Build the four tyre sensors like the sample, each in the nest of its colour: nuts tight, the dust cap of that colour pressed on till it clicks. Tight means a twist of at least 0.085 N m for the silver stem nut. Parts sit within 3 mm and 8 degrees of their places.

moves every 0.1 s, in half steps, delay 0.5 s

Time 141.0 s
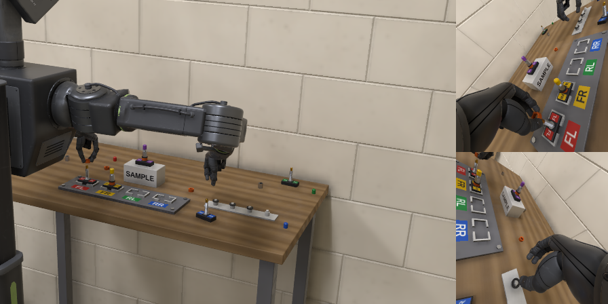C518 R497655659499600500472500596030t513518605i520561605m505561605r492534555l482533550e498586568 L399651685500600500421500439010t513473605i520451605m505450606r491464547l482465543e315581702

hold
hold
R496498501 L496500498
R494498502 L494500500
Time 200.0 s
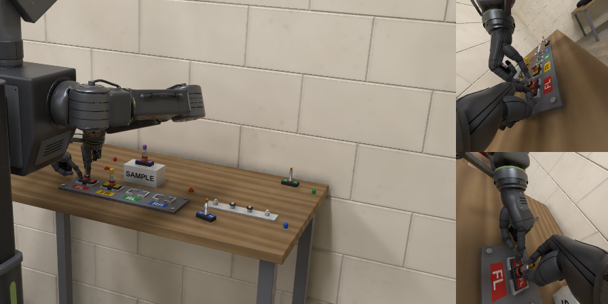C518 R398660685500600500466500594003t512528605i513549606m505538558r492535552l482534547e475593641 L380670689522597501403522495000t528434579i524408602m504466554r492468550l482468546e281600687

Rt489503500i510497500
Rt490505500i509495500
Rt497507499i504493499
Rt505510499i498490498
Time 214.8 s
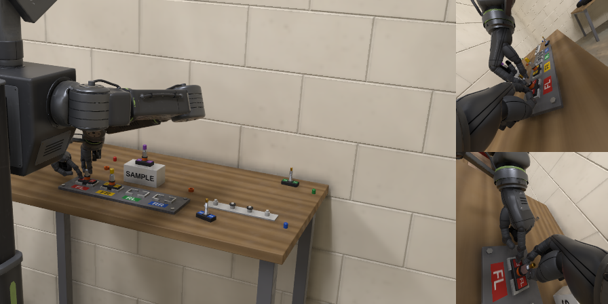C518 R398660685500600500466500594000t506531605i520547606m505538558r492535552l482534547e475593641 L380670689522597501403522495000t528434579i524408602m504466554r492468550l482468546e281600687

R500500497t508513495
Rt507514495
Rt503499499i499500499 Li500507503
Rt502497500i499503500
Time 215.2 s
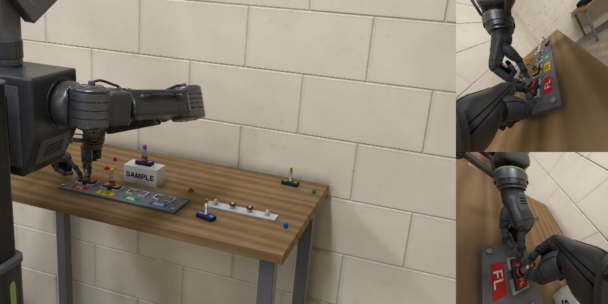C518 R398660685500600500466500594002t509529605i517549606m505538558r492535552l482534547e475593641 L380670689522597501403522495000t528434579i524408602m504466554r492468550l482468546e281600687

Rt501496500i498504500
Rt498497500i501503500
Rt493499500i506501500
Rt489503500i510498500
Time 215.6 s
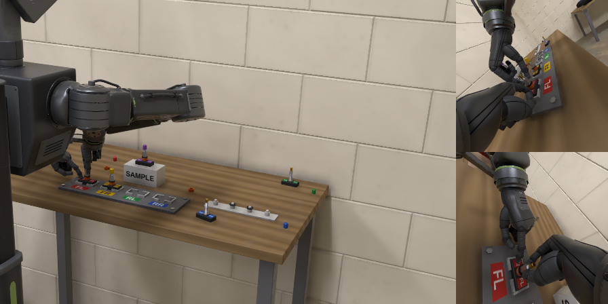C518 R398660685500600500466500594004t513528605i514550606m505538558r492535552l482534547e475593641 L380670689522597501403522495000t528434579i524408602m504466554r492468550l482468546e281600687

Rt490505500i510495500
Rt495507500i505494499 Li499507502
Rt503509499i498491498
Rt509512498i494487496
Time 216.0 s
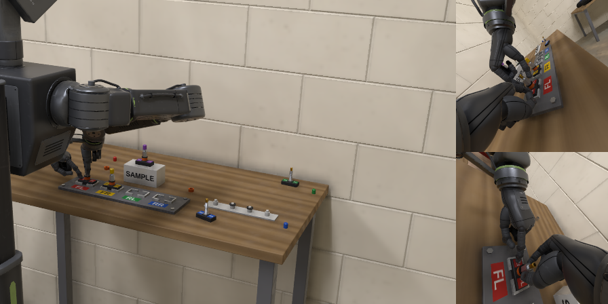C518 R398660685500600500466500594009t512524605i514553606m505538558r492535552l482534547e475593641 L380670689523597501403523495000t528434579i524407602m504466554r492468550l482468546e281599687

Rt510512498i494487496
Rt511507499i496491497 Li500507502
Rt511507498i496491496
Rt511508497
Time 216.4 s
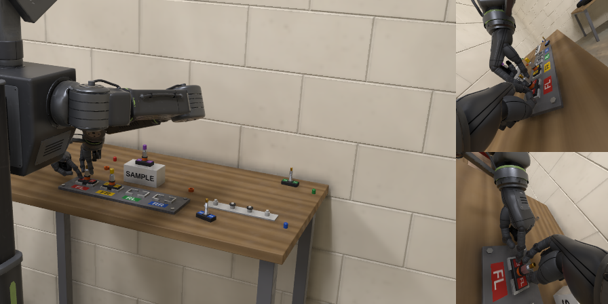C518 R398660685500600500466500594000t503531605i523547605m505538558r492535552l482534547e475593641 L380670689523597501403523495000t528434579i524408602m504466554r492468550l482468546e281599687

Rt510510496i496490495 Li500507502
hold
Rt509512496i497488495
Rt508513495
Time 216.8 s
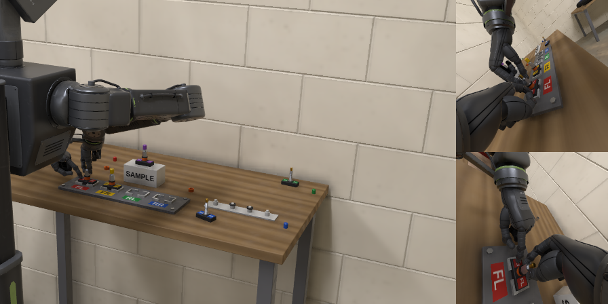C518 R398660685500600500466500594000t506531605i520547606m505538558r492535552l482534547e475593641 L380670689522597501403522495000t528434579i524408602m504466554r492468550l482468546e281599687

hold
Rt506514495
Rt501498500i498502500 Li499507502
Rt501495500i498505500
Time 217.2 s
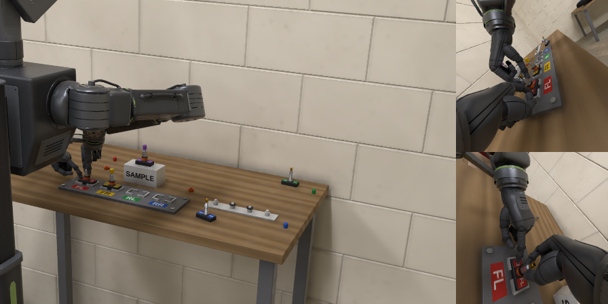C518 R398660685500600500466500594002t510529605i516549606m505538558r492535552l482534547e475593641 L380670689522597501403522495000t528434579i524408602m504466554r492468550l482468546e281600687

Rt500496500i499504500
Rt495498500i504502500
Rt491501500i509499500
Rt489504500i510496500
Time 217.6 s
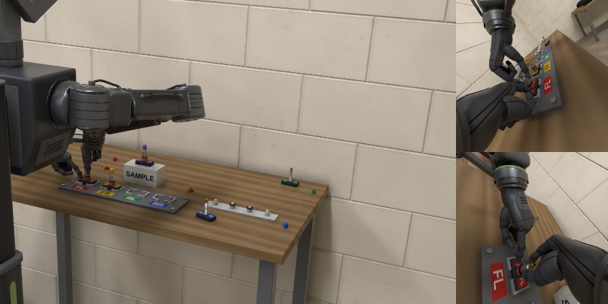C518 R398661685500600500466500594003t513528605i514549606m505538558r492535552l482534547e475593641 L380670689522597501403522495000t528434579i524408602m504466554r492468550l482468546e281600687

Rt493506499i507494499
Rt500508499i501492498
Rt507511499i496489497
Rt510513498i494487496
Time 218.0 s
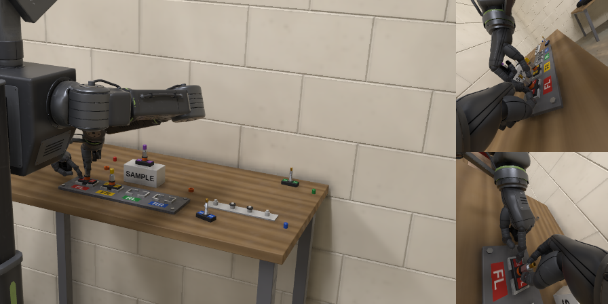C518 R398660685500600500466500594009t509524605i517553606m505538558r492535552l482534547e475593641 L380670689522597501403522495000t528434579i524408602m504466554r492468550l482468546e281600687

Rt511507499i495491497 Li500507503
Rt510507499
Rt510508498i496491496
Rt509510497i496490496
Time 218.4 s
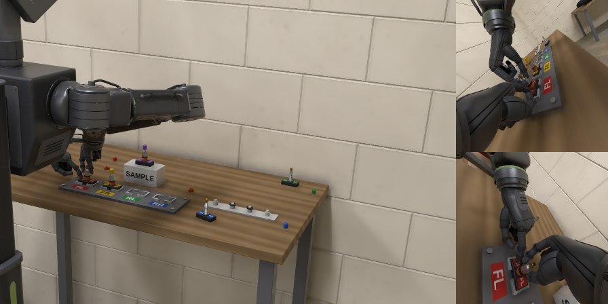C518 R398660685500600500466500594000t504532604i523546605m505538558r492535552l482534547e475593641 L380670689522597501403522495000t528434579i524408602m504466554r492468550l482468546e281600687

Rt509511496i496489495
Rt510512496
Rt509513495i498488495
Li499507502
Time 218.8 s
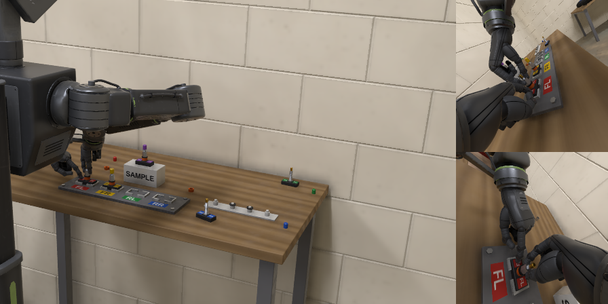C518 R398660685500600500466500594000t507530605i520547606m505538558r492535552l482534547e475593641 L380670689522597501403522495000t528434579i524407602m504466554r492468550l482468546e281599687

hold
Rt501499500i499501500
Rt501496500i499504500
Rt500495500i499504500
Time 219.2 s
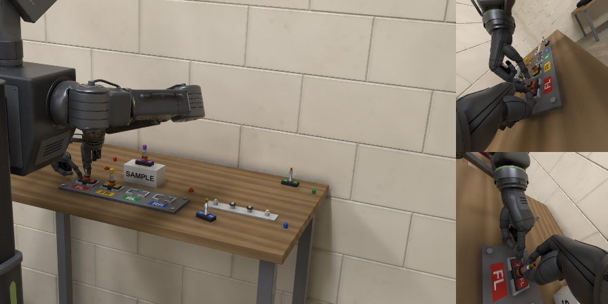C518 R398660685500600500466500594003t511528605i515549606m505538558r492535552l482534547e475593641 L380670689523597501403523495000t528434579i524407602m504466554r492468550l482468546e281599687

Rt497497499i502503499
Rt492500500i507500500 Li500507502
Rt489504500i510497500
Rt490505500i509495500
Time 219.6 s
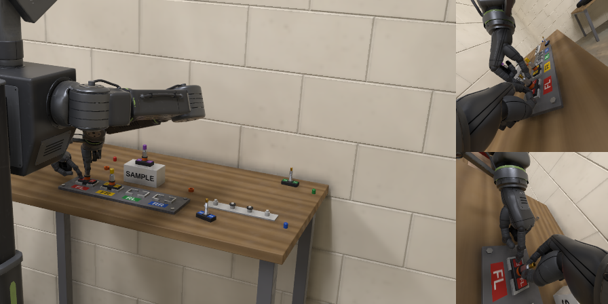C518 R398660685500600500466500594006t513527605i513551606m505538558r492535552l482534547e475593641 L380670689522597501403522495000t528434579i524408602m504466554r492468550l482468546e281600687

Rt497507499i504493499
Rt505510499i498490498
Rt510513498i494487496
Rt511508499i494490497
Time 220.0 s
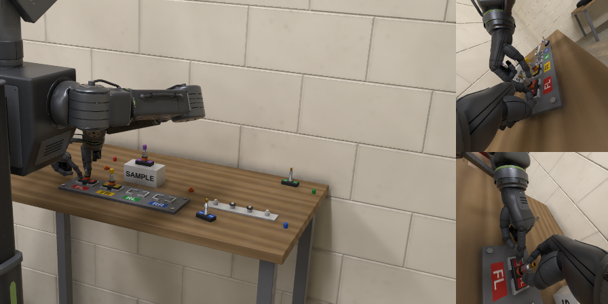C518 R398660685500600500466500594008t506525605i520553606m505538558r492535552l482534547e475593641 L380670689522597501403522495000t528434579i524408602m504466554r492468550l482468546e281600687

hold
Rt510508498i496491496
Rt510509497
Rt510510496i497489495
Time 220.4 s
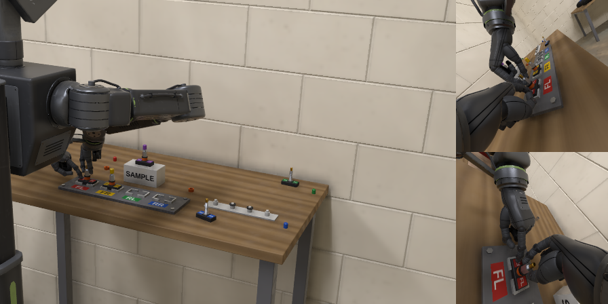C518 R398660685500600500466500594000t504532604i523546605m505538558r492535552l482534547e475593641 L380670689522597501403522495000t528434579i524408602m504466554r492468550l482468546e281600687

Rt509511496i497489495
Rt509512496i497488495
R500500497t508513495
Rt507514495i499487495
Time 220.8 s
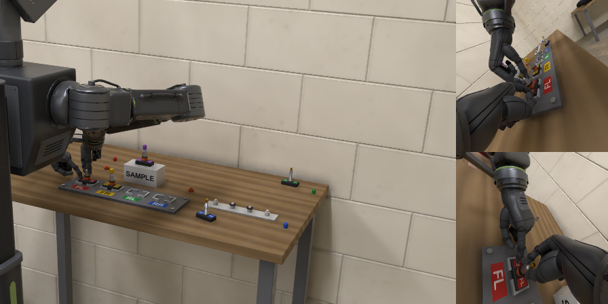C518 R398660685500600500466500594000t507530605i519548606m505538558r492535552l482534547e475593641 L380670689522597501403522495000t528434579i524408602m504466554r492468550l482468546e281600687

Rt502500500i497500500
Rt502497500i498503500
Rt501495500i498505500
Rt499497499i501503499
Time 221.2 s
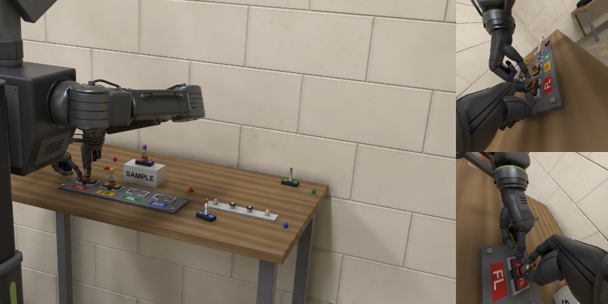C518 R398660685500600500466500594003t511528605i516549606m505538558r492535552l482534547e475593641 L380670689522597501403522495000t528434579i524408602m504466554r492468550l482468546e281600687

Rt494499500i505501500 Li499507503
Rt490502500i509498500
Rt489505500i510495500
Rt494506500i506494500
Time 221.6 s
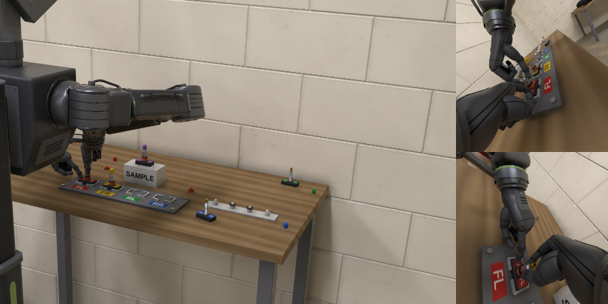C518 R398661685500600500466500594007t514526605i513552606m505538558r492535552l482534547e475593641 L380670689522597501403522495000t528434579i524408602m504466554r492468550l482468546e281600687

Rt501509499i500492498 Li500506502
Rt508512498i495488496
Rt510513498i494487496
Rt511507499i496491497
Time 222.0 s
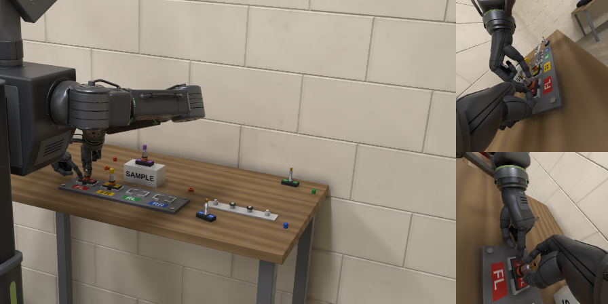C518 R398661685500600500466500594007t504526605i521552606m505538558r492535552l482534547e475593641 L380670689522597501403523495000t528434579i524407602m504466554r492468550l482468546e281599687

Ri496491497
R502500499t511508498i496491496
Rt510510497i496490495
Rt510511496 Li500506501
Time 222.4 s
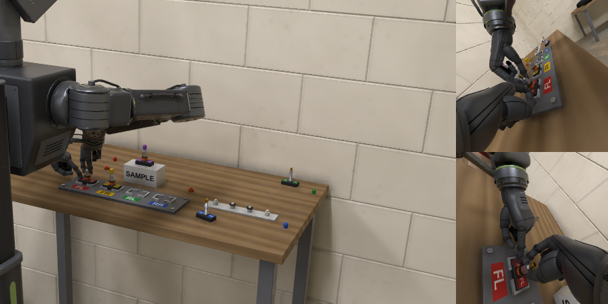C518 R398661685500600500466500594000t504532604i521546605m505538558r492535552l482534547e475593641 L380670689523597501403523495000t528434579i524407602m504466554r492468550l482468546e281599687

Rt509512495i497488495
Rt508513495 Li499507501
Li499507502
Rt506514495 Li499508502
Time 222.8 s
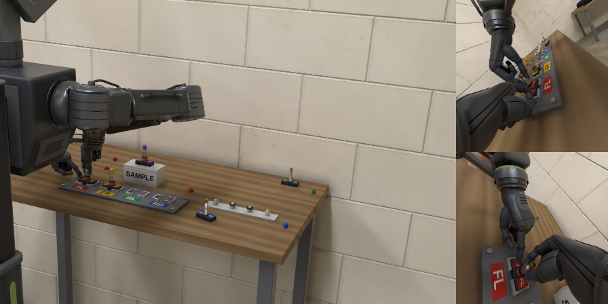C518 R398660685500600500466500594001t508530605i519548606m505538558r492535552l482534547e475593641 L380670689523597501403523495000t528434579i524407602m504466554r492468550l482468546e281599687

Rt501499500i499502500
Rt501496500i499505500
Rt500496500
Rt496497500i503502500
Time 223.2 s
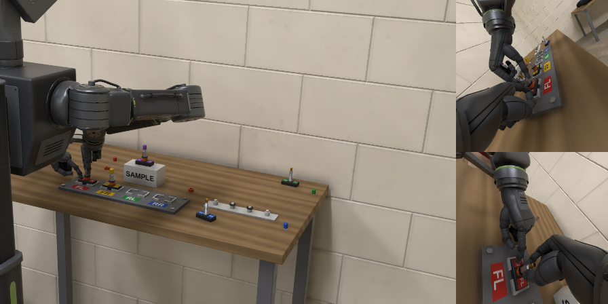C518 R398661685500600500466500594003t512528605i514549606m505538558r492535552l482534547e475593641 L380671689522597501403522495000t528434579i524408601m504466554r492468550l482468546e281600687

Rt491500500i507499500 Li500507503
Rt489504500i510496500
Rt492506499i508494499
Rt499508499i503493499
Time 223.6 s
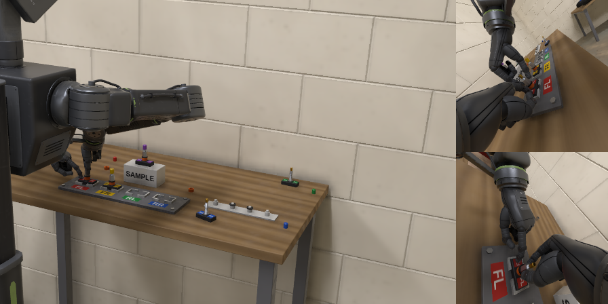C518 R398661685500600500466500594008t513525605i513553606m505538558r492535552l482534547e475593641 L380671689522597501403522495000t528434579i524408601m504466554r492468550l482468546e281600687

Rt506511499i497490498
Rt510512498i494487496 Li499507503
Rt511507499i495490497
hold
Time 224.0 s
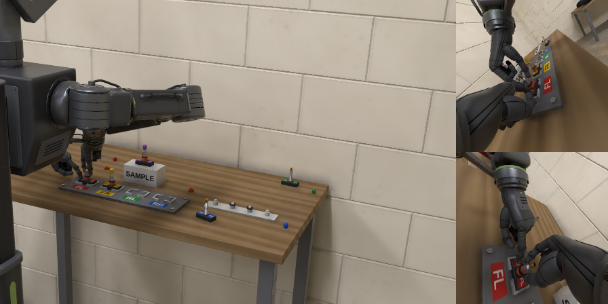C518 R398661685500600500466500594005t503527605i523550606m505538558r492535552l482534547e475593641 L380670689522597501403522495000t528434579i524408602m504466554r492468550l482468546e281600687

Rt510508498i496491496
Rt510509497i496490495 Li500506502
Rt510510497
Rt509512496i497489495
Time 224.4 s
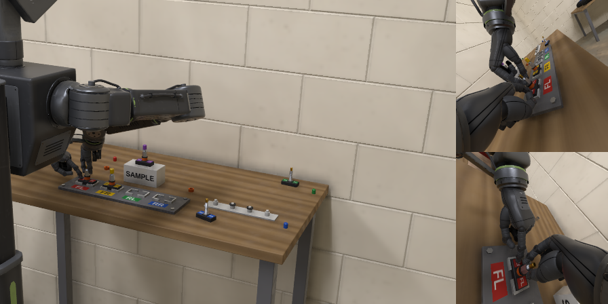C518 R398660685500600500466500594000t505532605i521546606m505538558r492535552l482534547e475593641 L380670689522597501403522495000t528434579i524407602m504466554r492468550l482468546e281599687

Ri497488495
Rt508513495
hold
Rt502500500i499501500
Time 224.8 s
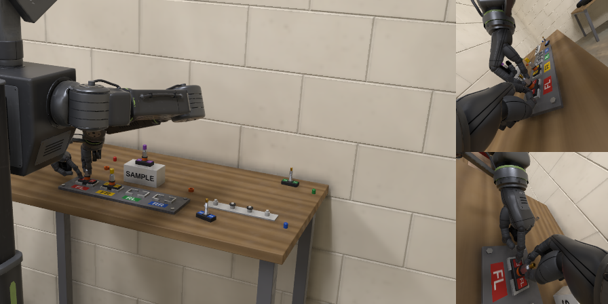C518 R398661685500600500466500594001t508529605i518548606m505538558r492535552l482534547e475593641 L380670689523597501403523495000t528434579i524407602m504466554r492468550l482468546e281599687

Rt501497500i499504500
Rt501496500i499505500
Rt499497499i502503499
Rt493499500i506501500
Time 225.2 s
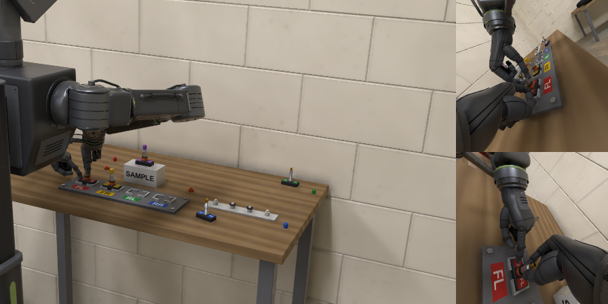C518 R398661685500600500466500594003t512528605i513549606m505538558r492535552l482534547e475593641 L380670689523597501403523495000t528434579i524407602m504466554r492468550l482468546e281599687

Rt490503500i510497500
Rt489505500i509495500
Rt495507499i505493499 Li500505501
Rt503509499i499491498
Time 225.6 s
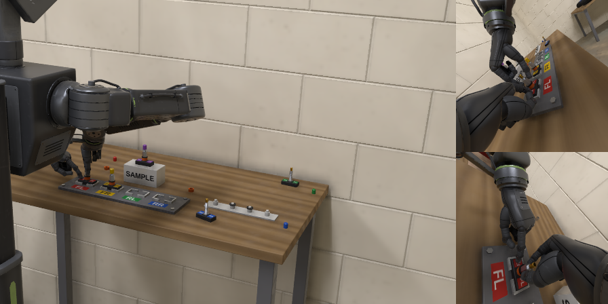C518 R398661685500600500466500594009t513524605i513554605m505538558r492535552l482534547e475593641 L380670689522597501403523495000t528434579i524407602m504466554r492468550l482468546e281599687

Rt509512498i494488497 Li499506501
Rt510512498i494488496 Li499506502
Rt511507499i496491497 Li499507502
Ri497491496 Li500506502
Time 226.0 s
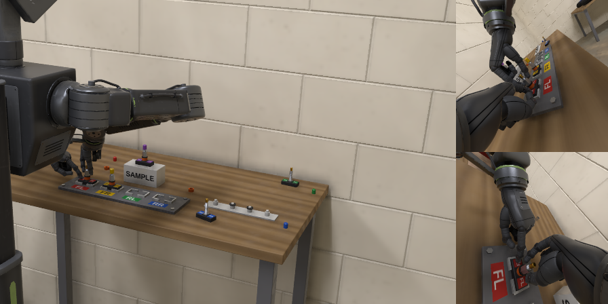C518 R398661685500600500466500594004t502527605i523550605m505538558r492535552l482534547e475593641 L380670689523597501403523495000t528434579i524407602m504466554r492468550l482468546e281599687

Rt510508498i496491496 Li499507503
Rt510510496i496490495 Li499508503
Ri496489495
Rt509512495 Li500507502
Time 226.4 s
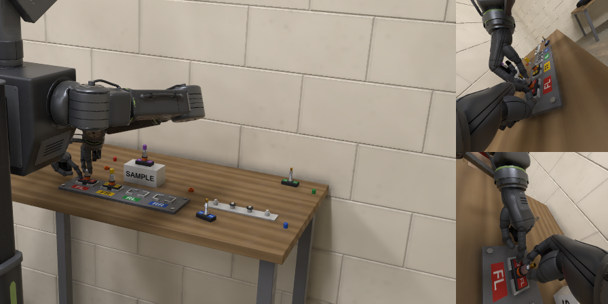C518 R398660685500600500466500594000t505532605i521546606m505538558r492535552l482534547e475593641 L380671689522597501403522495000t528434579i524407601m504466554r492468550l482468546e281600687

Rt508513495
Rt507514495
R500500497
Rt502498500i498502500 Li499507503
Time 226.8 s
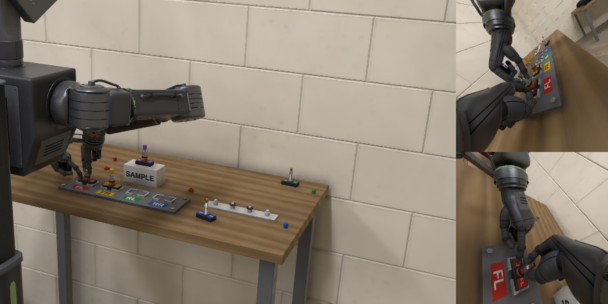C518 R398660685500600500466500594001t508529605i518548606m505538558r492535552l482534547e475593641 L380670689522597501403522495000t528434579i524407602m504466554r492468550l482468546e281599687

Rt502495500i498505500
Rt500496500i499504500
Rt495498500i504502500
Rt490501500i508499500 Li500507502
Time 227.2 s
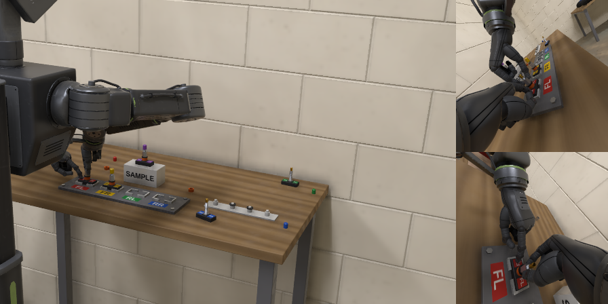C518 R398661685500600500466500594003t512528605i514549606m505538558r492535552l482534547e475593641 L380670689522597501403522495000t528434579i524408602m504466554r492468550l482468546e281600687

Rt489505500i510496500
Rt493506500i507494500
Rt500508500i501492499
Rt507511499i496489497
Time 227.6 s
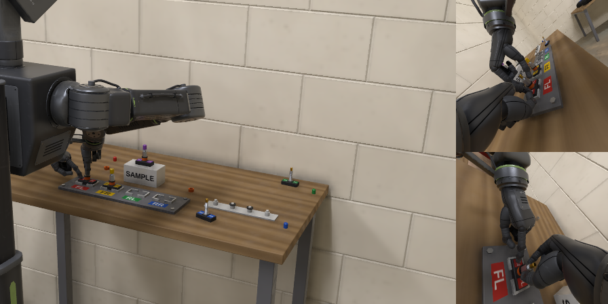C518 R398661685500600500466500594009t512524605i514553606m505538558r492535552l482534547e475593641 L380670689522597501403522495000t528434579i524407602m504466554r492468550l482468546e281599687

Rt510513497i494487495
Rt511507499i495491497
Rt511507498
hold
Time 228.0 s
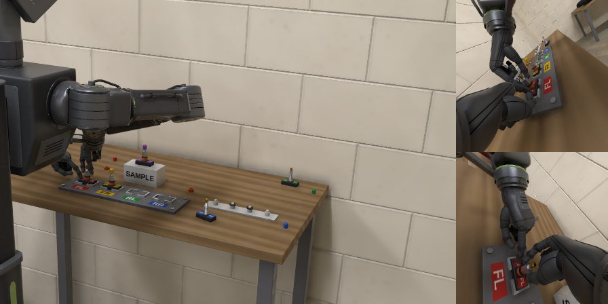C518 R398661685500600500466500594001t502529605i523548606m505538558r492535552l482534547e475593641 L380670689522597501403522495000t528434579i524408602m504466554r492468550l482468546e281599687

Rt509510497i497490496
Rt509511496i497489495 Li499507502
Ri497488495
Rt509513495
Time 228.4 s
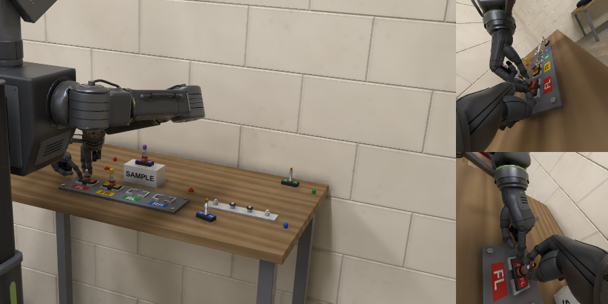C518 R398661685500600500466500594000t506531605i520548606m505538558r492535552l482534547e475593641 L380670689522597501403522495000t528434579i524408602m504466554r492468550l482468546e281599687

Ri499487495
hold
Rt502499500i498501500
Rt502496500i499504500
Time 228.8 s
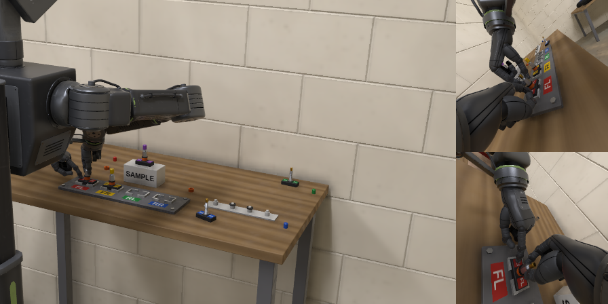C518 R398661685500600500466500594002t509529605i517549606m505538558r492535552l482534547e475593641 L380670689522597501403522495000t528434579i524408602m504466554r492468550l482468546e281600687

Rt501496499i499505499
Rt497497499i502503499
Rt492500500i507500500
Rt489503500i510497500
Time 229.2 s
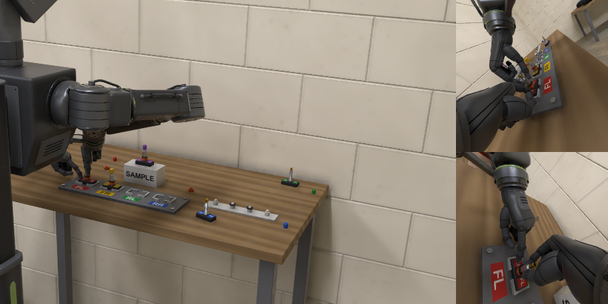C518 R398661685500600500466500594004t512528605i514550606m505538558r492535552l482534547e475593641 L380670689522597501403522495000t528434579i524408602m504466554r492468550l482468546e281600687

Rt490505500i509495500
Rt497507500i504493499
Rt504510499i497490498
Rt510513498i494487496 Li500507503
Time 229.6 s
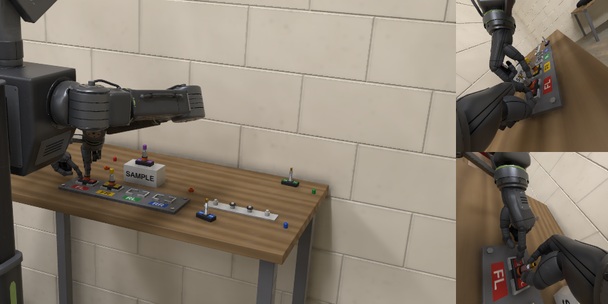C518 R398661685500600500466500594009t510524604i516554605m505538558r492535552l482534547e475593641 L380670689522597501403522495000t528434579i524408602m504466554r492468550l482468546e281600687

Rt512508499i495490497
Ri496491497
Rt511508498 Li500506502
Ri496490495
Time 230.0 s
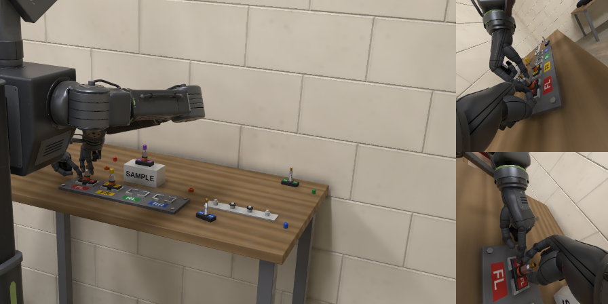C518 R398661685500600500466500594000t503531605i523547605m505538558r492535552l482534547e475593641 L380670689522597501403522495000t528434579i524408602m504466554r492468550l482468546e281600687

Rt510510496i496490495
Ri496489495
Rt510512496i496489495
hold
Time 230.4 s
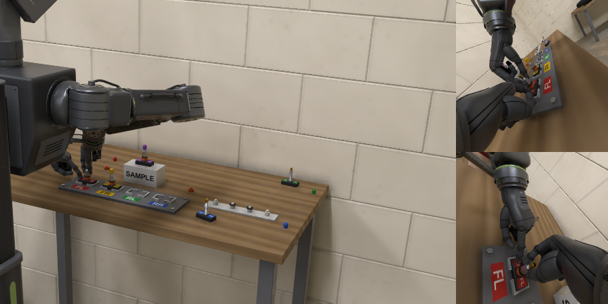C518 R398661685500600500466500594000t506531605i521547606m505538558r492535552l482534547e475593641 L380670689523597501403523495000t528434579i524408602m504466554r492468550l482468546e281599687

hold
Rt506513496
Rt505507498i500493498 Li499506502
Rt505498499i499502499
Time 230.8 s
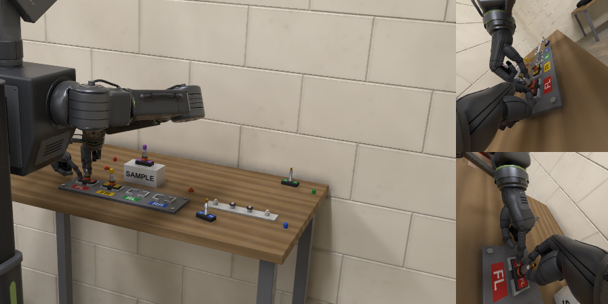C518 R398661685500600500466500594001t507529604i517548606m505538558r492535552l482534547e475593641 L380670689523597501403523495000t528434579i524407602m504466554r492468550l482468546e281599687

Rt506495500i499505500
Rt505496500 Li499507502
hold
Rt499499500
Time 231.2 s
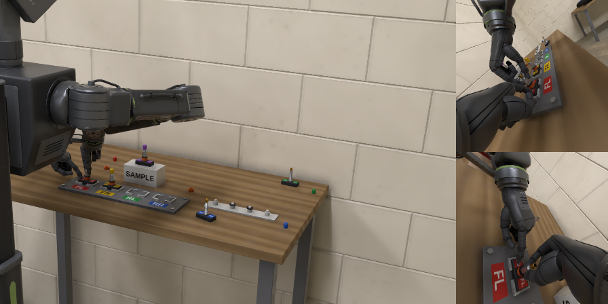C518 R398661685500600500466500594003t508529605i514549605m505538558r492535552l482534547e475593641 L380670689522597501403522495000t528434579i524407602m504466554r492468550l482468546e281600687

hold
Rt500501500
Rt500501500i500501500m500499503r500500502l500500501 Li500507502
Rt499500500r500499503l500499503
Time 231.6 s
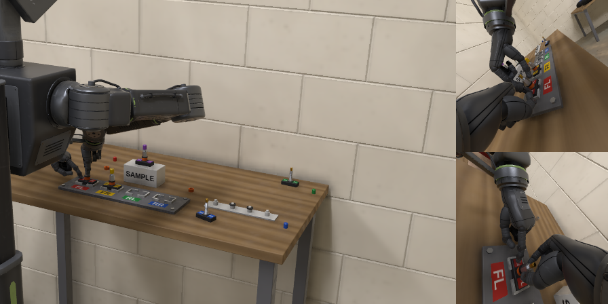C518 R398661685500600500466500594010t513524605i513554605m505538558r492535552l482534547e475593641 L380670689522597501403522495000t528434579i524408602m504466554r492468550l482468546e281599687

Rt500499500m500499503
Rt500498500i500502500
Rm500500501
R500500497502490499500i500501500m500500501
R499502498502478499500e504484499
R500502500502468499500
R502500499500462500500
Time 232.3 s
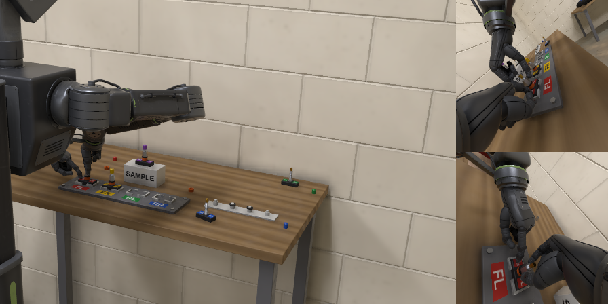C518 R398661685500600500466500594010t513523605i513555605m505537561r492534555l482533550e475593641 L380670689522597501403522495000t528434579i524408602m504466554r492468550l482468546e281600687

R502498499500460500500
R500498497500458500500
R499498498500468500500
hold
hold
